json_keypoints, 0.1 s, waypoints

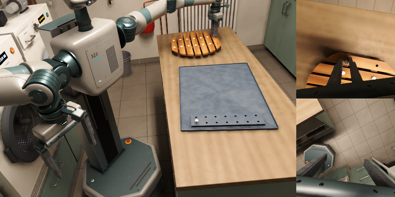R 403 -450 244, 0 0 -100, 0 -100 0, 128. L 299 930 54, 0 0 -100, 79 -62 0, 22. Base. Camera 901 -672 791, -51 62 -60, 82 56 -12
{"right": {"points": [402.8, -449.6, 363.5, 402.5, -375.6, 243.5, 402.6, -523.6, 243.5]}, "left": {"points": [299.0, 929.6, 173.6, 315.7, 916.7, 53.6, 283.1, 942.4, 53.5]}, "base": [0.0, 0.0, 0.000]}

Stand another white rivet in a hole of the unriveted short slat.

{"right": {"points": [402.6, -450.3, 363.4, 402.4, -376.1, 243.5, 402.4, -524.1, 243.3]}, "left": {"points": [300.9, 929.9, 186.9, 317.7, 917.5, 67.0, 284.8, 942.8, 66.9]}, "base": [0.0, -0.3, -0.001]}
